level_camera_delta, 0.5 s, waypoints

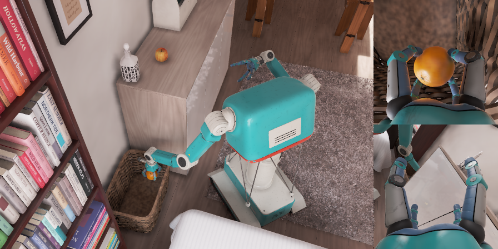R 301 1329 1525, -82 7 -57, -58 0 82, 126, tips 0 -73 123, 72 0 123, 0 72 123, -72 0 123. L -246 1875 1169, -8 100 -1, -39 -2 92, 68, tips 0 39 123, 41 0 123, 0 -43 123, -40 0 123. Camera 2072, -1 76 64, 100 1 0

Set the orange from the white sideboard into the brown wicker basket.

R500545500 L500545501500500500485t500485496i479500495m500521496r521500494
